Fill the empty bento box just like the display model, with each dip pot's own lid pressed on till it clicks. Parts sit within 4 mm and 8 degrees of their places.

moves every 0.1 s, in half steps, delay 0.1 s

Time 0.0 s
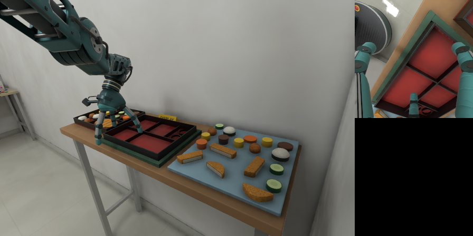C522 R438571407500600500554500584148t500416653i573542653m427542653e445494358

hold
R502492510503502501500t500506500i495497500m505497500
R507482524509504499500t500512500i490494500m510494500
R524478535512512496500t500511500i490494500m510494500
R547484533514524495500t500509500i491495500m509495500
R577486527513540494500t500506500i491495500m509495500
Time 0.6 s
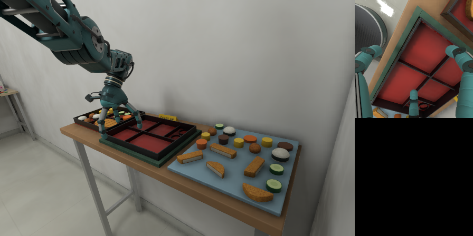C522 R441567412502600506559494581127t500428653i562536653m438536653e446494358

R605486515512554492500t500505500i491495500m509495500
R619484500509560492500t500505500i491495500m509495500
R622486483507564493500t500507500i491495500m509495500
R619488468505566494500t500508500i490494500m510494500
R617492455505568497500t500508500i490494500m510494500
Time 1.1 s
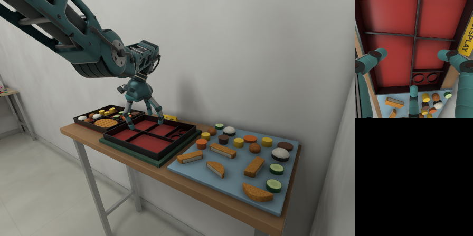C522 R469564413513599510590484542100t500438653i549528653m451528653e459501351

R612492444503568498500t500508500i490494500m510494500
R607492433504570499500t500508500i490494500m510494500
R596492421504572502500t500508500i489494500m511494500
R587492411505572504500t500510500i489494500m511494500
R575490401503574505500t500512500i489493500m511493500
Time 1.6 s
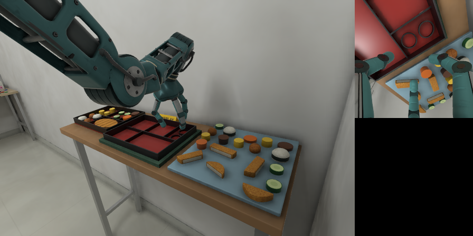C522 R496562395517598504597484480067t500451653i533519653m467519653e470513335

R562490393503576508500t500512500i495497500m505497500
R547490385504576512500t500513499i495497499m505497499
R532490378503576515500t500507499i498499499
R516490387503570515500t500506498i489493496m511493496
R503490406505560514500t500502500i499499500m501500500
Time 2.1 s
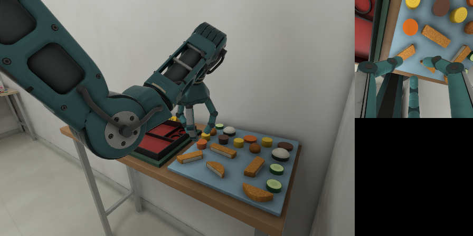C522 R509559366508600499564494423041t500468652i524514652m476514652e472524314

R494492436504542512500t500503501
R494496463500524507500t500503501
R497498485499512503500t500503499i497498499m503498499
R499500496t500509497i488493495m513493495
Rt500501500i501501500m499501500
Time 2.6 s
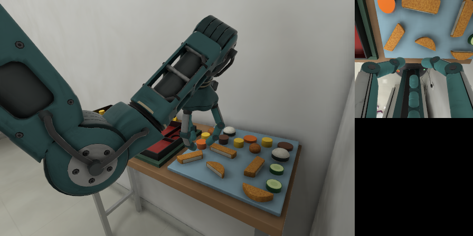C522 R508557354500600501540500408033t500473652i521512651m479512652e467529303

Ri505503502m495503502
hold
R500500500 B505500498
B517500493
B534500486
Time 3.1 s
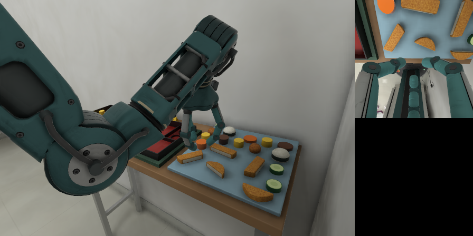C522 R509557354500600501540500408036t500473652i523513652m477513652e467529303

B548499479
B555499476
B555499476
B549499480
R497496493 B537499484
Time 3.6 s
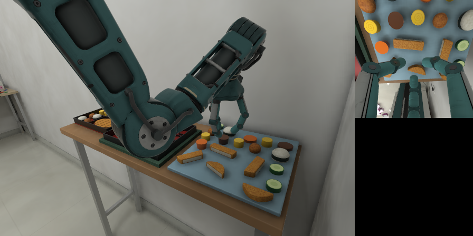C522 R530558371500600500534500406036t500473652i523513652m477513653e482529320

B520500492
hold
R493496495
hold
hold
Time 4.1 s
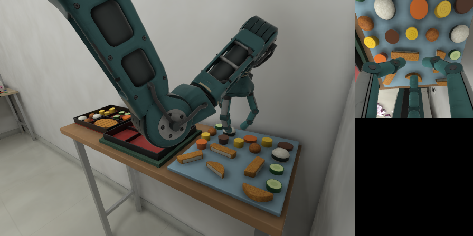C522 R535557373500600500531500405036t500473652i523513652m477513653e490529327

hold
hold
hold
hold
hold
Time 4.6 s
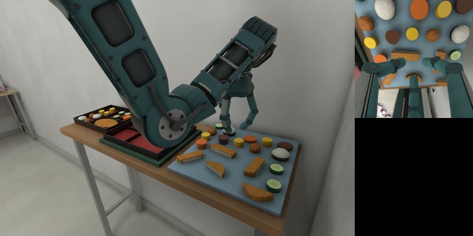C522 R536558374500600500532500405036t500473652i523513652m477513653e489529327

R503500503
R509504511
R520518527
R529534541
R533546545
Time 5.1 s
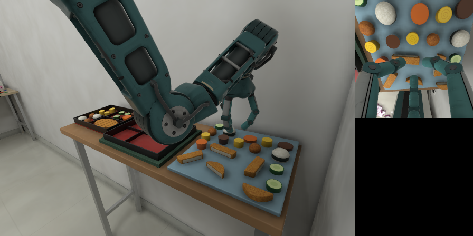C522 R538560377500600500532500405036t500473652i523513652m477513653e491528328

R529548541
R520542527
R510532512
R503518503
hold
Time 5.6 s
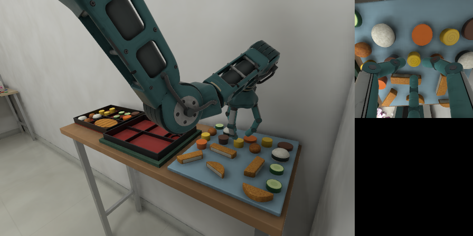C522 R544570385500600500531500405037t500473652i523513652m477513653e495526332

hold
hold
R501518502500502500500
R501536502
R500538500
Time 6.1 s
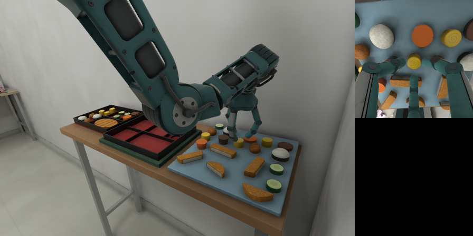C522 R544573385500600500531500405037t500473652i523513652m477513653e495526332

R500526500
R500512500500500500500
R500504500
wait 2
Rt500504500i496498500m504497500
hold
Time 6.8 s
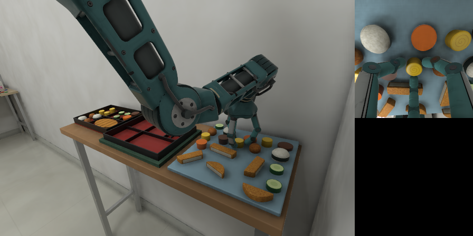C522 R544578385500600500531500405036t500473652i523513652m477513653e494526332

Rt500504500i496497500m505497500
Rt500504500i496498500m504498500
Rt500502499i497498498m503498498
Rt500504498i494497497m506497497
hold
Rm505497498
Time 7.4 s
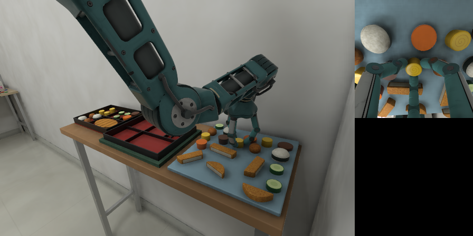C522 R544577385500600500531500405028t500477652i519511652m481511652e494526332

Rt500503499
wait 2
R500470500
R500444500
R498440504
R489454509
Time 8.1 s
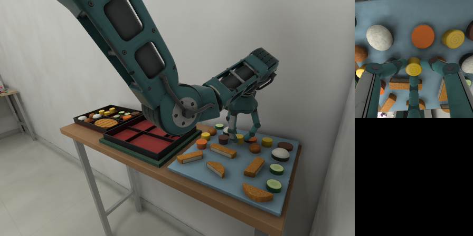C522 R544572385500600500531500405027t500477652i519511652m481511652e495526332

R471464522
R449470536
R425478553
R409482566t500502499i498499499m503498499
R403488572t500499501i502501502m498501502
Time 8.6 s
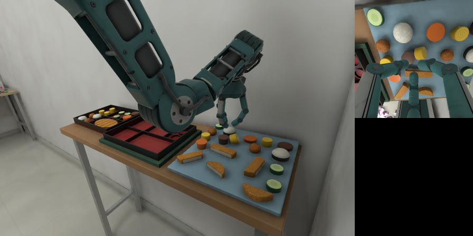C522 R534563392500600500531500405019t500480651i515509650m486508651e491526335

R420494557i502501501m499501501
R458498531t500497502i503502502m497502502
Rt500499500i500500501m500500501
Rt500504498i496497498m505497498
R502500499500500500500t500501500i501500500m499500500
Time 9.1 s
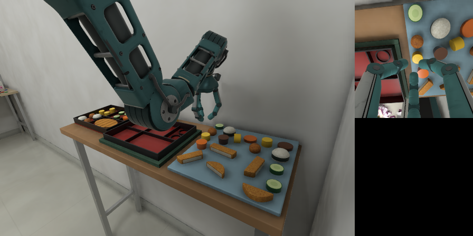C522 R518561403500600500531500405023t500478652i517510652m484509652e485527338

Rt500502500i498499499m502499499
R500498500500498497500t500499500i501501500m498501500
R503496497499494493500t500493501i507504501m493504501
R512494492499482477500t500488501i512507501m487508501
R524494488496468459500t500488501i512507501m487508501
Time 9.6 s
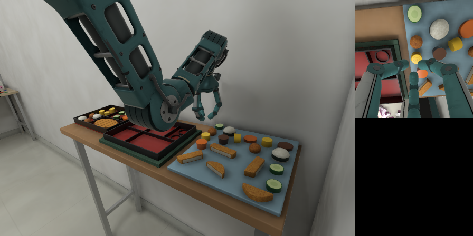C522 R519561403503600500532499405022t500479652i517510651m484509652e485527338

R536494480494450440500t500493500
R545498475487434427500
R549502474479424423500
R550504473473418425500
R555506472469416432500
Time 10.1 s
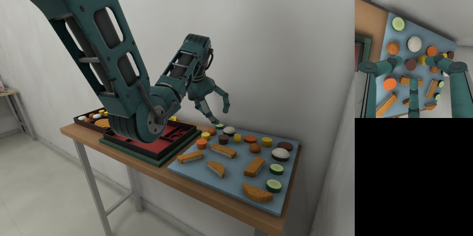C522 R530559398552585505563466431049t500467653i528516652m471517653e478530332

R555506472464414436500
R558506472458412441500
R556508471453410448500
R556508473448410455500
R556508473444408461500
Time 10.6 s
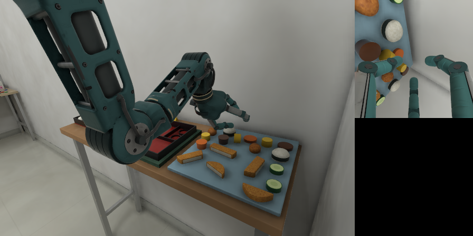C522 R545560391576555536558418503049t500467653i529516652m471517653e472533322

R557508475439408468500
R557508475435410473500
R557508478433410480500
R557508480432410487500
R557508480427412494500
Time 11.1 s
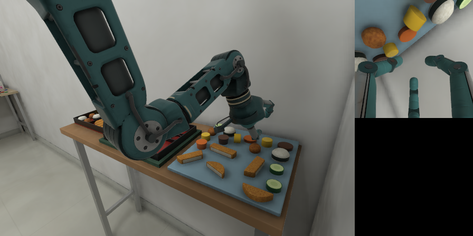C522 R561563385546566559495436576049t500467653i529516652m471517653e484530327

R557510480425414498500
R555512482423418505500
R554514483421420512500
R546512487431432514500
R535514489444446514500
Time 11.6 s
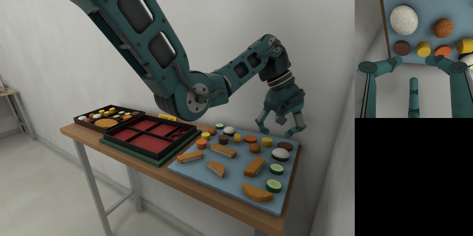C522 R573566379512595529440484578049t500467653i529516652m471517653e502520339

R520518493462466508500
R510518497480482504500
R503514497491492502500
hold
hold
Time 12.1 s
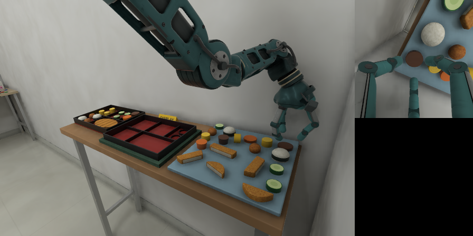C522 R578570377500600500420500560049t500467653i529516652m471517653e512510348

R497526500
R496546501
R496548501
R500532500502500499500
R500516500
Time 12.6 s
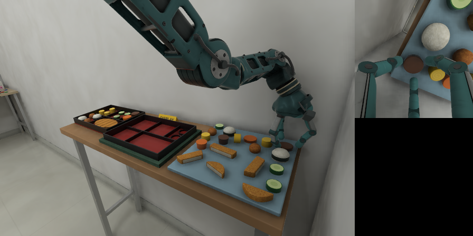C522 R578577377499600500420500560049t500467653i529516652m471517653e512510348

hold
R500502500
hold
hold
Rt500503500i498499500m502499500
Rt500505500i496498500m504498500
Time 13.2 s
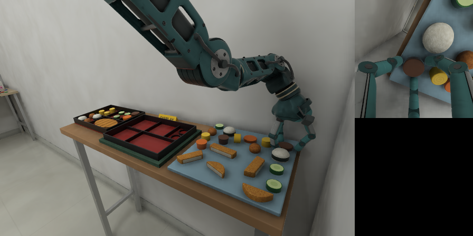C522 R578579377500600500420500560049t500467653i529516652m471517652e512510348

Rt500505500
Rt500501500i496498500m504498500
Ri496498500m504498500
Rt500504499i497498499m503498499
hold
Ri498499499
hold
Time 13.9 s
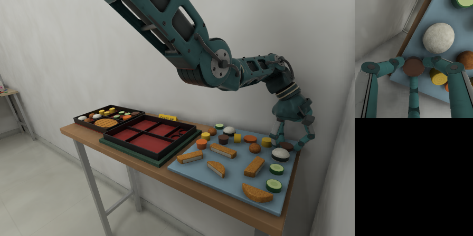C522 R578579377500600500420500560041t500471653i525514652m475514652e512510348

hold
R498472501
R498446501
R498440501500498500500
R491454502500494500500
R472466508500480500500
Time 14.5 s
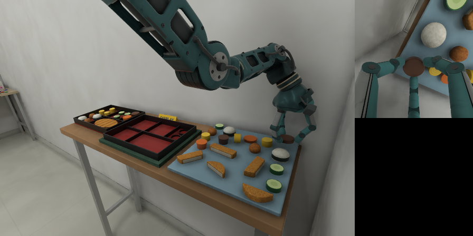C522 R578571377500600500420500560040t500472653i525514652m475514652e511511347

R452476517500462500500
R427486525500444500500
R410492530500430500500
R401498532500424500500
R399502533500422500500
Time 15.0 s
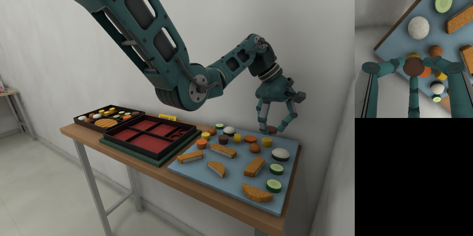C522 R564565382500600500403500526040t500472653i525514652m475514652e498521343

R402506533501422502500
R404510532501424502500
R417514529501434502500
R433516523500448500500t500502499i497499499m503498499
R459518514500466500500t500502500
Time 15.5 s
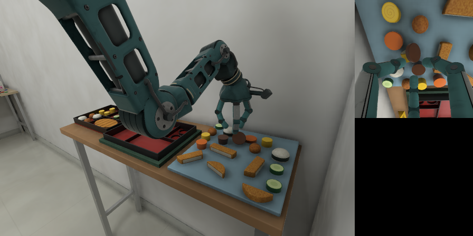C522 R539567390500600501408500460036t500474652i523513652m477513652e482529334

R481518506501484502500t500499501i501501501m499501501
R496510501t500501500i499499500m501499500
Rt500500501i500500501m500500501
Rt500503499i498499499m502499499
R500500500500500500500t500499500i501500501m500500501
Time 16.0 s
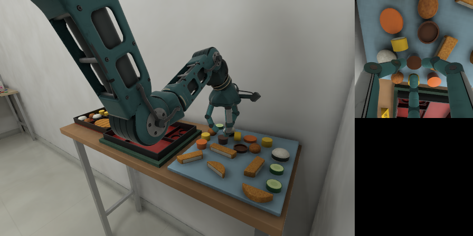C522 R533570392500600501416500446033t500475652i522513652m479512652e479530331

Rt500499500i500500501
hold
R500498500t500495500i504502500m496502500
R502492499503504503500t500492500i507504500m493504500
R503486497508512509500
